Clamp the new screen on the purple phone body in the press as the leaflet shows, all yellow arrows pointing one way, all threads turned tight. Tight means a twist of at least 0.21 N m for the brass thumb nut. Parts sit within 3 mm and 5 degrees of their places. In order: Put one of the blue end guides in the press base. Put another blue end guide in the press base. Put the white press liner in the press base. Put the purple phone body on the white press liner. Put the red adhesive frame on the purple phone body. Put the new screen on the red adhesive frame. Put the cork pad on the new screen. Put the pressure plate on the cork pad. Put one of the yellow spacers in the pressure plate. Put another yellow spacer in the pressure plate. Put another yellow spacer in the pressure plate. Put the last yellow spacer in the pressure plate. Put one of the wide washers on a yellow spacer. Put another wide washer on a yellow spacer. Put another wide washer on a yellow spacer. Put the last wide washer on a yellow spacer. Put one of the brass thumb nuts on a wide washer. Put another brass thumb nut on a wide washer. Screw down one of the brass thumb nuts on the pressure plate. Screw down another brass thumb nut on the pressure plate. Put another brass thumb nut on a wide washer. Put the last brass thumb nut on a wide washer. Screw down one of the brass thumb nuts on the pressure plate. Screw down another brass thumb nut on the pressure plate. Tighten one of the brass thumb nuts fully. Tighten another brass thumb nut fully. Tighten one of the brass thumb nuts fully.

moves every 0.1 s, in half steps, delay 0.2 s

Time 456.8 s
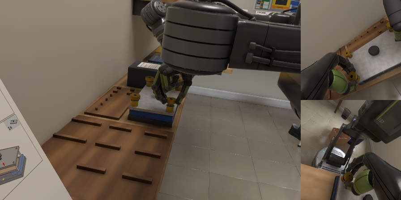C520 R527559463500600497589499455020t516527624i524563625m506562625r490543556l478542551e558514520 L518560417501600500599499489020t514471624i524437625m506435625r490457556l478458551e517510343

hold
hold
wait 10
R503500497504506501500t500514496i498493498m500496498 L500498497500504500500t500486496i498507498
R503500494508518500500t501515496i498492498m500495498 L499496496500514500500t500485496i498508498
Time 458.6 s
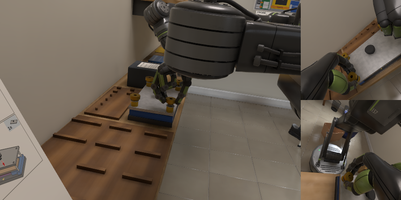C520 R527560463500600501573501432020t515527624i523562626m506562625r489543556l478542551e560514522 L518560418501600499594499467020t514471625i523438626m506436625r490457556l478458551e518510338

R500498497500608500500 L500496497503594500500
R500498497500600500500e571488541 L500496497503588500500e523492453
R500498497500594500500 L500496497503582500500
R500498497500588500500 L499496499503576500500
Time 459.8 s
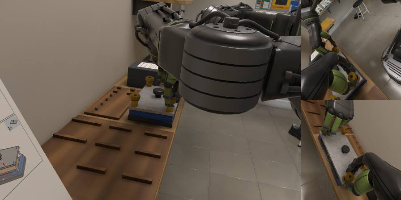C520 R526560463501600499405501468020t513528624i523562626m506562625r489543556l478542551e587511539 L518560417501600499448499415019t514471625i523438626m506435625r490457556l478458551e522515326

R501498499503512500500t500497500i500503500m500503500 L503496500500508500500t500503500i500497500m500497500
R501500499501492499500t500496500i500505500m500505500 L503498500499492501500t500504500i499495500m500495500
R501500499501462499500t501495500i500507500m500507500r500499502l501498502 L500498500499462501500t500505500i500492500m500494500r500502504l500501503
R501498499501432499500t502497500r500498506l500499503e544492518 L499498499500430500500t501503500i500494500m500497500r500501504e518482453
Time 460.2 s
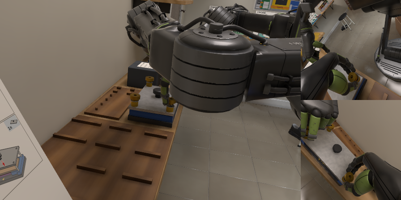C520 R526560463501600499400500491025t513525624i524564625m506565625r489543556l478542551e581513536 L518560417501600500432500426025t514474625i524436626m506434625r490457556l478458551e520517332

R501496499500418500500t502500500m500503500r500499505l501498506e527492512 L501498499500418500500t501501500i500497500r500502507l501502506e522460446
R501496499499418501500 L501498499500420500500l501501504e521430459
R501500501499420501500r500500502l500500502 L501500499500422500500r500500504l500500503
R501498501499424501500t500501500r500500502l500500502 L501496499501422501500r500500502l500500502e515450479
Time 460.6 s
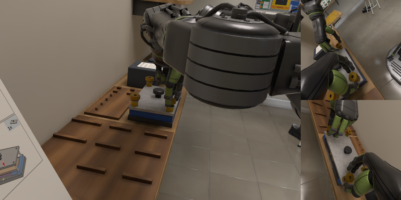C520 R526560463502600501416502445034t515522624i524570626m506571625r490541561l478540556e587512539 L518560418501600499475499403033t515477625i523429626m506429625r490459561l478460555e523513324

R501498499497426500500e482498493 L501498499501424501500r500500502
R501498499497426500500r500500502l501499502 L500498497500426500500
R501498499500424500500r500500502 L501498499500424500500r500500502l501500501
R503498497500418500500 L500498500500418500500
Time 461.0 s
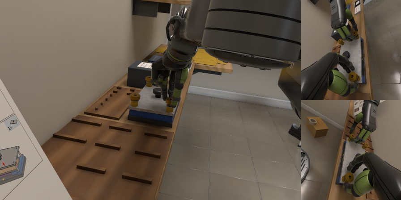C520 R526560463501600500459500409033t515523624i524571626m506571625r490541564l478539558e587512539 L518560417501600499532499405033t515477625i523429626m506429625r490459565l478460558e526501320

R503498497499412501500r500499501e437504467 L500498500500412500500
R503498500499402501500 L500498500500402500500l500500501
R503498500501392501500r500499501 L501498499499392501500e468488605
R504498499500390500500 L501496499499388501500
